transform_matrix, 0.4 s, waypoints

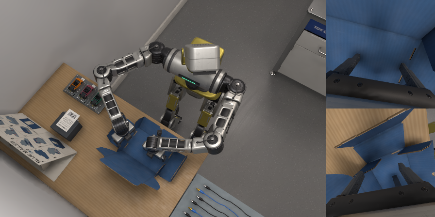R 480 -162 98, -1 1 -100, -96 27 1, 93. L 466 -3 15, 0 0 -100, 7 100 0, 107. Base. Camera 763 269 1615, -32 -21 -92, -50 87 -3
right matrix: -0.266 -0.964 -0.010 0.480 -0.964 0.266 0.009 -0.162 -0.006 0.012 -1.000 0.098; gripper: 0.093
left matrix: -0.997 0.071 0.002 0.466 0.071 0.997 0.000 -0.003 -0.002 0.000 -1.000 0.015; gripper: 0.107
base: 0.000 0.000 0.000

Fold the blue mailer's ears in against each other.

right matrix: -0.340 -0.939 -0.053 0.450 -0.940 0.340 0.022 -0.157 -0.003 0.057 -0.998 0.083; gripper: 0.092
left matrix: -0.997 0.073 -0.005 0.465 0.073 0.997 0.001 -0.003 0.005 0.001 -1.000 -0.003; gripper: 0.108
